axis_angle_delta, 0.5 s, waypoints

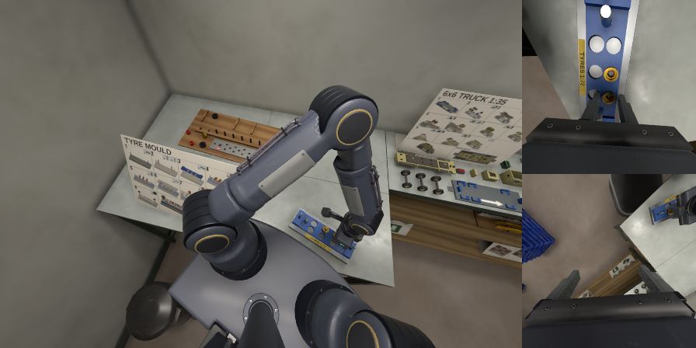R 331 -431 1157, 1 0 -100, 29 96 0, 110. L 307 -105 826, 0 0 -100, 100 1 0, 33. Base. Head 35 61. Camera 26 35 1575, 39 27 -88, 57 -82 0

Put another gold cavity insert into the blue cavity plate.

right position: 0.0 0.0 0.0; rotation: -0.99 0.13 0.06 0.1
left position: 0.7 1.0 5.4; rotation: -0.83 -0.55 0.08 0.1
base: 0.0 0.0 0.0
head: -0.1 -0.1
